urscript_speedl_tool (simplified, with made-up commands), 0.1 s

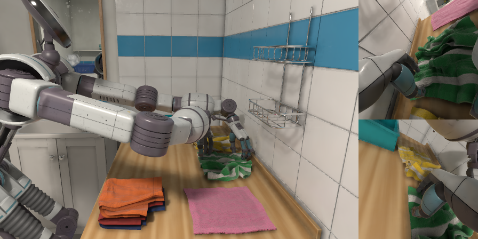R 136 521 1231, 1 100 1, 44 -1 90, 55, tips 22 20 153, 29 96 155, 5 96 155. L 317 517 1226, 5 100 0, -49 3 87, 55, tips 22 -20 154, 30 -96 155, 6 -96 154. Base. Camera 543, 0 26 96, 100 -1 0

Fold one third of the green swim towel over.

right: speedl(in_tool([0.000, 0.000, 0.000, 0.00, 0.00, 0.00]), a=5)
right: rq_move(137)
right: set_thumb([0.000, 0.000, 0.000])
right: set_index([0.011, -0.002, -0.001])
right: set_middle([0.000, 0.000, 0.000])
left: speedl(in_tool([0.000, 0.000, 0.000, 0.00, 0.00, 0.00]), a=5)
left: rq_move(137)
left: set_thumb([0.000, 0.000, 0.000])
left: set_index([0.000, 0.000, 0.000])
left: set_middle([0.000, 0.000, 0.000])
set_base([0.000, 0.000, 0.00])
